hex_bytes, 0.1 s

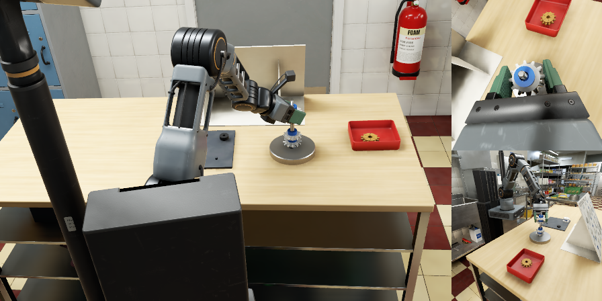R 135 770 1265, 73 57 37, 45 0 -89, 55. Base. Camera 1747, -5 57 82, 100 8 0

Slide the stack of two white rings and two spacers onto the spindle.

78F7F6849800800800833800800800
